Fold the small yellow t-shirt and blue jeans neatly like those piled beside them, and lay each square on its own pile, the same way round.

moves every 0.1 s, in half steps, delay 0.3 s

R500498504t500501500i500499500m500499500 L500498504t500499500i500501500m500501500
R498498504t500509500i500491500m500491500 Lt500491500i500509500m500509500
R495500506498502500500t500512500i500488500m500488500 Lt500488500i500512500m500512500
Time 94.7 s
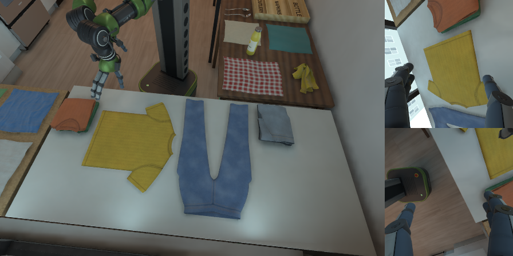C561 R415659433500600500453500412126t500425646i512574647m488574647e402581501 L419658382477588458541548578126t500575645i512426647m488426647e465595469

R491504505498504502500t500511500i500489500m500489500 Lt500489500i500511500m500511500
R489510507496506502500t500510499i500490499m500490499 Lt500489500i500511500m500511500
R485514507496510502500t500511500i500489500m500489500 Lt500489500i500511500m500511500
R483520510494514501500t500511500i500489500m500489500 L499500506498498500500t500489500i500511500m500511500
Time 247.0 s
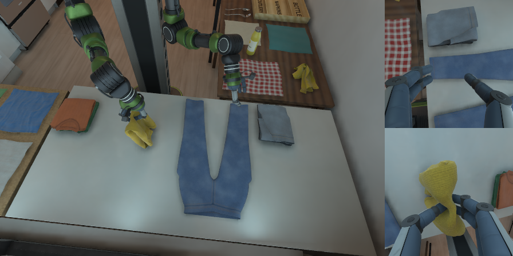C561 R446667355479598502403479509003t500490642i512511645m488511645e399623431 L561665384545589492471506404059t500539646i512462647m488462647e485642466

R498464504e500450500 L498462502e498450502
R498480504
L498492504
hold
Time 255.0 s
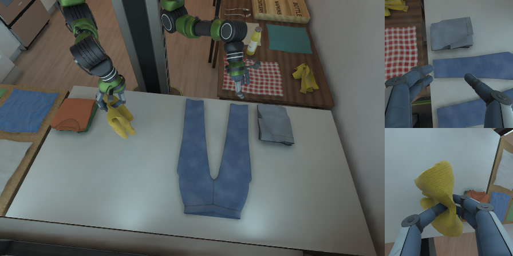C561 R424655359466591477410461478003t500490642i512510645m488511645e391619443 L561653384545589492471506404059t500539646i512462647m488462647e485628466

R432500518486466517500
R432502518486466517500
R430502518486466517500t500509497
R430502518486468517500
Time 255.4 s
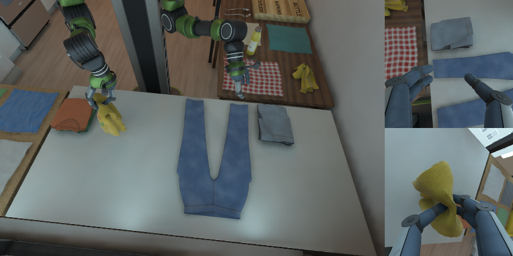C561 R413655362463586464419451466003t500490642i512511645m488511645e386623450 L561653384545589492471506404059t500539646i512462647m488462647e485628466

R430500518486466517500m500492497
R430500518486468517500t500509496i500490496
R430500518486466517500m500491497
R430502518486468517500
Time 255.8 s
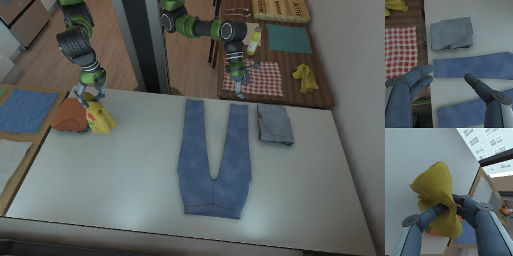C561 R402656364464579450433441455003t500491642i512511645m488511645e380626460 L561653384545589492471506404059t500539646i512462647m488462647e485628466

R432502518486468517500
R434502516486468517500
R436500516486470517500t500510496
R438500516489470515500
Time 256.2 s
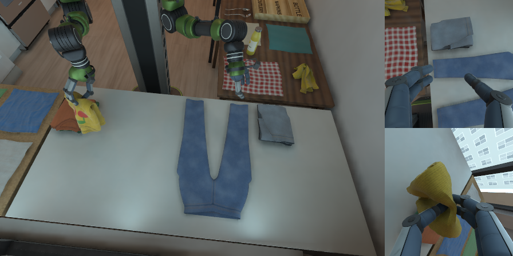C561 R390656366468571438448432449002t500491642i512510645m488510645e375628470 L561653384545589492471506404059t500539646i512462647m488462647e485628466

R440500516489472515500
R442502515489472513500
R445502513489474513500
R447502511489476513500 L500498502
